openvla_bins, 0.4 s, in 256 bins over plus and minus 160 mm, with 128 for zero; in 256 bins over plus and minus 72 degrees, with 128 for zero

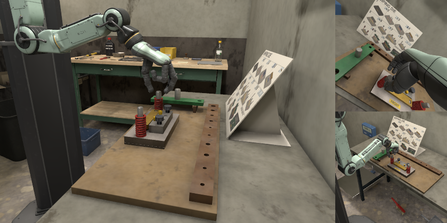R -31 -85 790, 3 94 35, 98 3 -17, 39, tips 19 27 149, 30 85 150, 8 85 150, -14 49 80. Base. Camera 321, 2 -94 -33

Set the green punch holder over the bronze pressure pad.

139 119 147 128 101 120 135 128 119 128 128 136 128 128 137 128 128 128 128 128 128 128
